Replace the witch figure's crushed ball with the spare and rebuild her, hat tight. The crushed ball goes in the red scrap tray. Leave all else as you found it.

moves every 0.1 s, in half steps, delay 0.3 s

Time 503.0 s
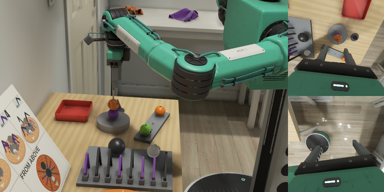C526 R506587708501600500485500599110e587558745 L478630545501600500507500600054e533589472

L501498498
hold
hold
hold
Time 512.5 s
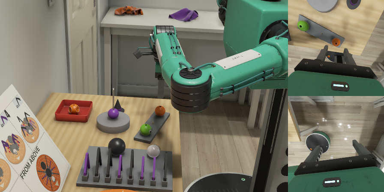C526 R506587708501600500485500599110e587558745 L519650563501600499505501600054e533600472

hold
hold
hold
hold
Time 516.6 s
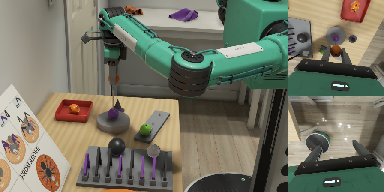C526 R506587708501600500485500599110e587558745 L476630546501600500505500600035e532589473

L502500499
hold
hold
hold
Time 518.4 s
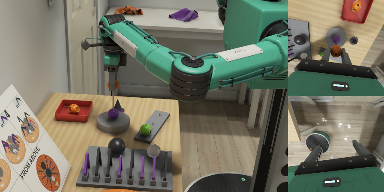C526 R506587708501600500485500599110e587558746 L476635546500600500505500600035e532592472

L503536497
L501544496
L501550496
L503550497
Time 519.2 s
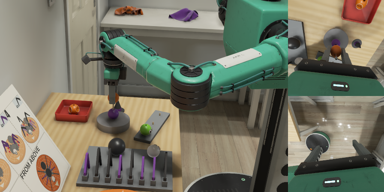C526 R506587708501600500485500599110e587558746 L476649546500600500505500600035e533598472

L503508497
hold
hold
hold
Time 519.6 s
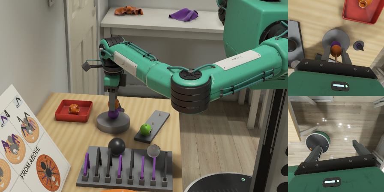C526 R506587708501600500485500599110e587558745 L476654546500600500505500600047e533601472

hold
hold
L502488499
L502474499
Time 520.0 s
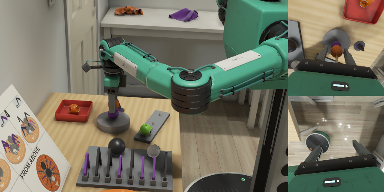C526 R506587708501600500485500599110e587558745 L476654545500600500505500600054e533601472

L501452498
L502434499
L502422501
L507424496500502500500
L529442481500506500500e510466482
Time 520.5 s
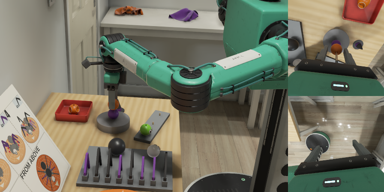C526 R506587708501600500485500599110e587558745 L476649545500600500505500600054e533599472

L556466467500512500500e530480457
L577488454500514500500
L586502449500516500500
L587518447500518500500
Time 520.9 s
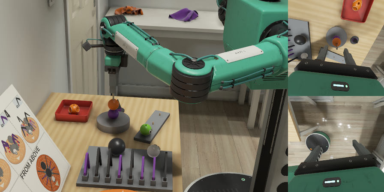C526 R506587708501600500485500599110e587558745 L477636545500600500506500600054e534591470

L582530450501520498500
L568552460499514498500
L550572473499508498500
L527582485
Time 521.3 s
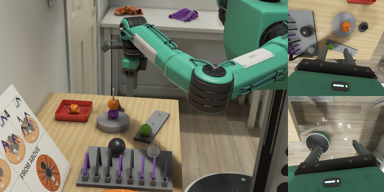C526 R506587708501600500485500599110e587558745 L495634534499600500519500598054e545592457

L511576493e512530495
L503556497
L502534499
L502516499
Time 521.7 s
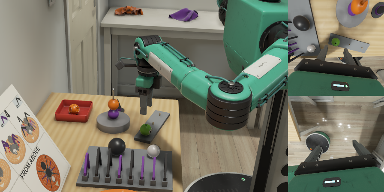C526 R506587708501600500485500599110e587558745 L505648528500600499526500596054e553599450

hold
hold
hold
hold
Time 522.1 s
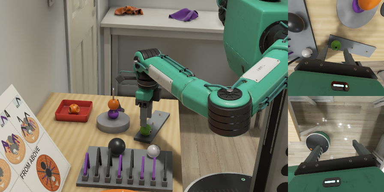C526 R506587708501600500485500599110e587558745 L506657528501600499526500597054e554602450

L502510499
L501524498
L501540498
L501544498
L502538499
L502524499
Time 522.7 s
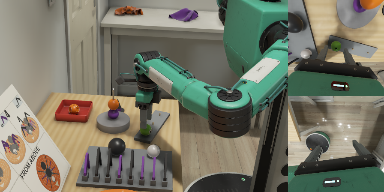C526 R506587708501600500485500599110e587558745 L506660528501600499526500597054e555604450

L502512501
hold
hold
hold
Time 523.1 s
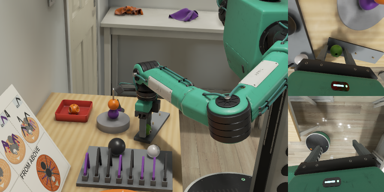C526 R506587708501600500485500599110e587558745 L506668528501600499526500597054e555607450

hold
L502498499501500502479
hold
L503498497500500500500
hold
L501496498
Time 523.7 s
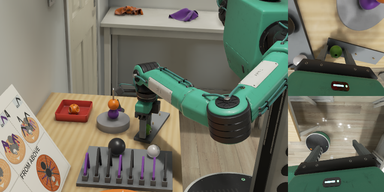C526 R506587708501600500485500599110e587558745 L506668528501600499526500597054e555608450

L500494500
L501486498
L502478499
L502464499
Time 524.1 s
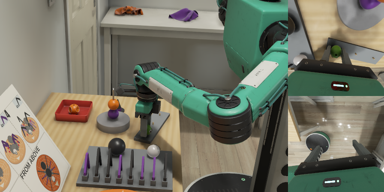C526 R506587708501600500485500599110e587558745 L506668528500600500526500597035e555608450

L502442499e494470498
L501420498e492460498
L502406501e492458498
L497400503e486456504
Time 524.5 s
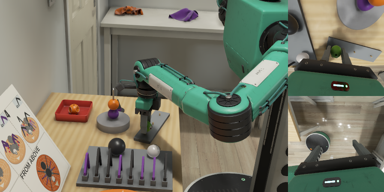C526 R506587708501600500485500599110e587558745 L506664528500600500526500597035e555606450

L487400509
L467414519
L444436533
L424458544
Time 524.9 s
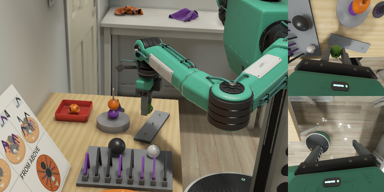C526 R506587708501600500485500599110e587558745 L505645528500600500526500597035e553597449

L416476550
L419486549
L424490544
L442498533
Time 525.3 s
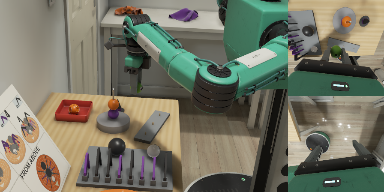C526 R506587708501600501485500599110e587558745 L494631535501600500526500597035e543590458

L470512518e482496526
L488516505e492504512
L498508499e496502505
Le500500500
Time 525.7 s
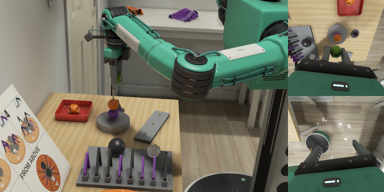C526 R506587708501600500485500599110e587558745 L478629545501600500526500597035e533589472

hold
hold
hold
hold
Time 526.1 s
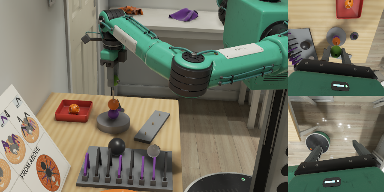C526 R506587708501600500485500599110e587558745 L476631545500600500526500597035e532589473

L502502499
L502506499
L502508501
L502508501
L502508499
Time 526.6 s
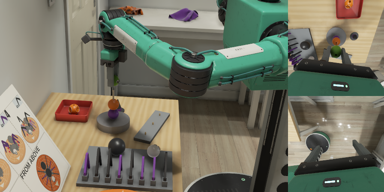C526 R506587708501600500485500599110e587558745 L476631546500600500526500597035e532589473

L502508499
L502508499
L502508499
hold
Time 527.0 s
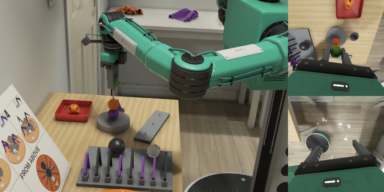C526 R506587708501600500485500599110e587558745 L476633546500600500526500597035e532590473

hold
hold
L502512499
L503524497
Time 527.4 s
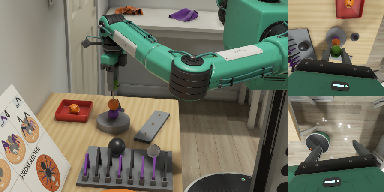C526 R506587708501600500485500599110e587558745 L476635546500600500526500597035e532591473

L503536497
L503538497
L503532497
L501520498500500500519
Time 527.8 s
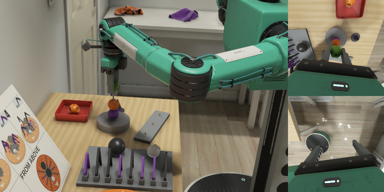C526 R506587708501600500485500599110e587558745 L476638546500600500526500597035e532592473

L501510498
hold
hold
hold
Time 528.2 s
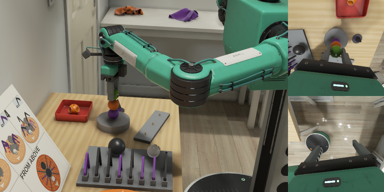C526 R506587708501600500485500599110e587558745 L476645546501600500526500597047e533596473

hold
L502488499
L502476499
L502456499
L504442501500500500488
L503446511500492500500
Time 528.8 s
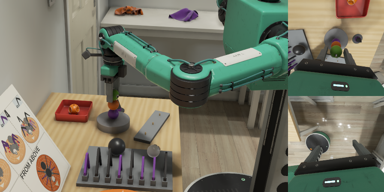C526 R506587708501600500485500599110e587558745 L476644546501600500526500597054e533596473

L503462526500482500500
L504480541500472500500
L505492554500466500500e478492537
L505500558500462500500e477492541
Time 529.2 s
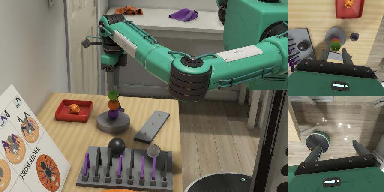C526 R506587708501600500485500599110e587558745 L476634547500600500524500597042e532591474

L505500558499460502500e476496545
L506502556500462500500
L507504554502462501500
L505512547502462501500
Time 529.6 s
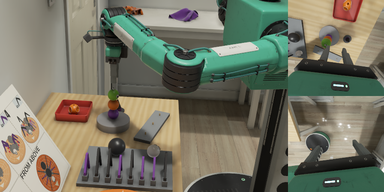C526 R506587708501600501485500599110e587558745 L477632558501600499501501600042e527589481

L505522539500464500500
L505542531500478500500
L504562522
L502580513
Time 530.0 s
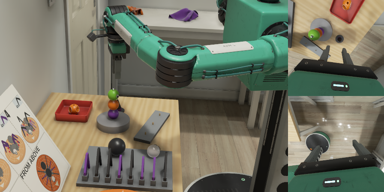C526 R506587708501600500485500599110e587558745 L477633568500600500476500597042e523590489

L503586503e502540507
L502568499
L503542497
L502518499
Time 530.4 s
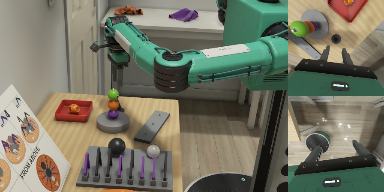C526 R506587708501600500485500599110e587558745 L478646575500600499463501593042e522597494

L502504499
hold
hold
hold
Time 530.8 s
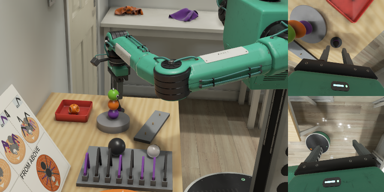C526 R506587708501600500485500599110e587558745 L478657575500600499463501593042e523602494

L502508499
L502522499
L503538497
L503546497
L502544499
L502534501
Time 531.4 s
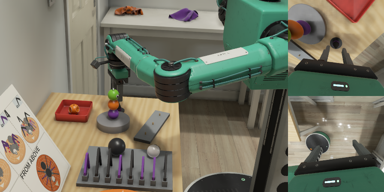C526 R506587708501600500485500599110e587558745 L478660575500600500463501593042e523604494

L501524498
L502518499
L502508499
hold
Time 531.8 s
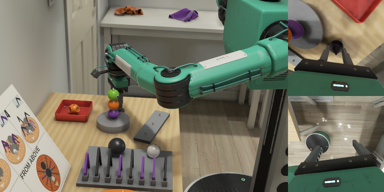C526 R506587708501600500485500599110e587558745 L478669574500600499463501593042e524608494

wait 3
L501498498500500500479
hold
L502498499
hold
